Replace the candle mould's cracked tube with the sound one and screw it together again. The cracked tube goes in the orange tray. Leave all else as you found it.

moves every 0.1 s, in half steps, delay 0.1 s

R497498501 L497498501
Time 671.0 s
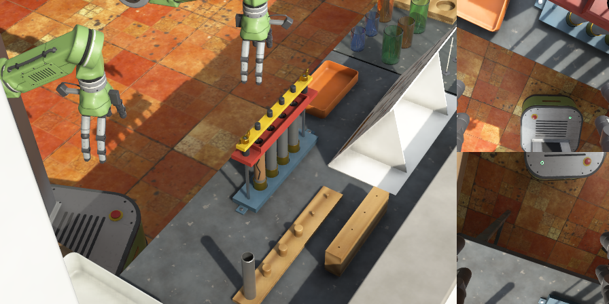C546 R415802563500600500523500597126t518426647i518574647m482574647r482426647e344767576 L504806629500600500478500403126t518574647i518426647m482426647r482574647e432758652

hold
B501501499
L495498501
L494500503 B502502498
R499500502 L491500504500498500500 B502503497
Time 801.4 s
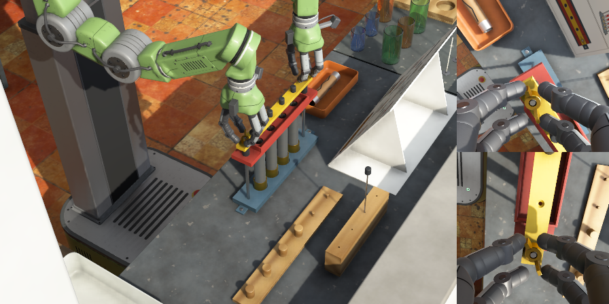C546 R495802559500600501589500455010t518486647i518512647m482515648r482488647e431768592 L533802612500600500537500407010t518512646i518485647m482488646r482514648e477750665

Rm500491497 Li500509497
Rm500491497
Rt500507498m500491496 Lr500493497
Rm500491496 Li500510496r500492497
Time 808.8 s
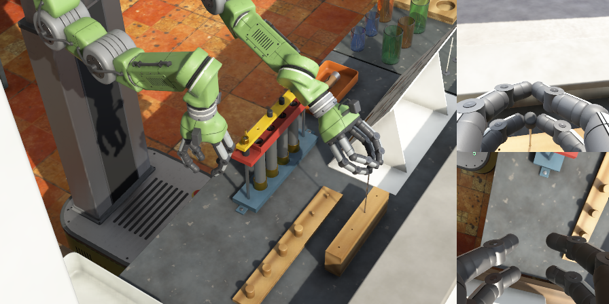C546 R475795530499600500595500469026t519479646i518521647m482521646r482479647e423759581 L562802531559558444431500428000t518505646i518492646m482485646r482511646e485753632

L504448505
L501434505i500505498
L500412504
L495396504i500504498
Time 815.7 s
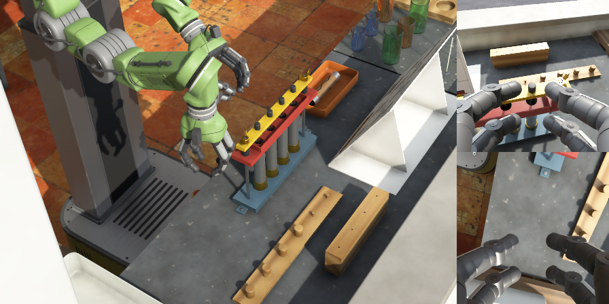C546 R475795530499600500595500469026t519479646i518521647m482521646r482479647e423759581 L489788583555557439425501434022t518519646i518481646m482481646r482519646e448777694

hold
hold
hold
hold
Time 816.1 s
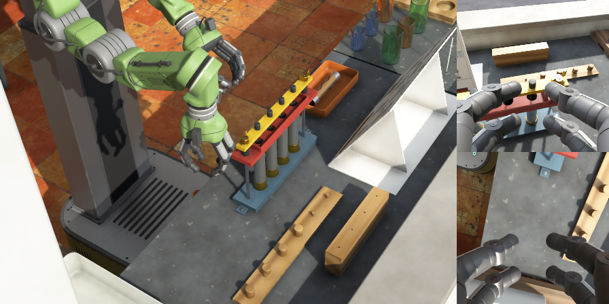C546 R475795530499600500595500469026t519479646i518521647m482521646r482479647e423759581 L488786585555557439425501434022t518519646i518481646m482481646r482519646e448776696

hold
hold
hold
hold
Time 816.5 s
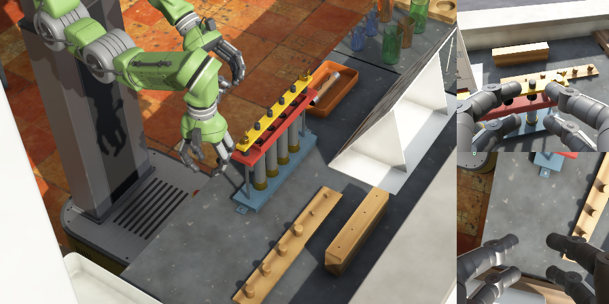C546 R475795530499600500595500469026t519479646i518521647m482521646r482479647e423759581 L488786585555557439425501434022t518519646i518481646m482481646r482519646e448776696

hold
hold
hold
hold
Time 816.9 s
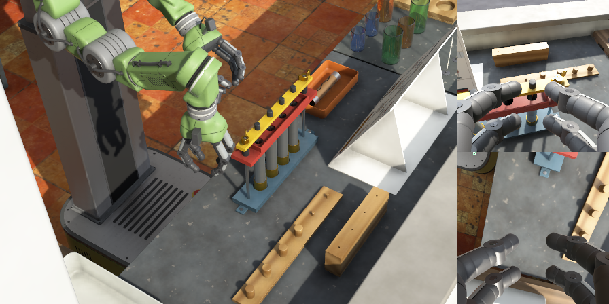C546 R475795530499600500595500469026t519479646i518521647m482521646r482479647e423759581 L488786585555557439425501434022t518519646i518481646m482481646r482519646e448776696

done
